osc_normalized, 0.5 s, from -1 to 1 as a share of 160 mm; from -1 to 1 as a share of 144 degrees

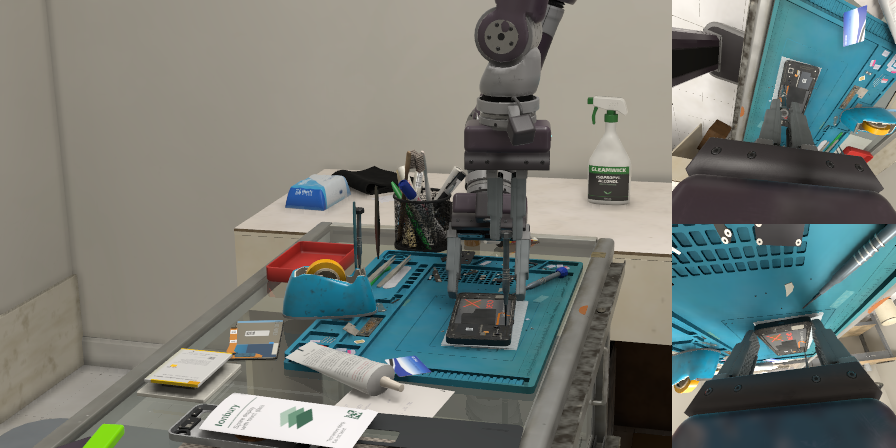R 402 74 25, -8 59 -80, -99 -14 0, 74. L 359 172 134, 0 0 -100, 99 16 0, 14. Base. Camera 121 1414 486, 33 -91 -26, -94 -33 -3

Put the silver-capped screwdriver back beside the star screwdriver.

[0.000, 0.000, 0.000, 0.000, 0.000, 0.000, -0.45, 0.007, 0.003, -0.006, 0.000, 0.002, 0.326, 1.00, 0.000, 0.000, 0.000]
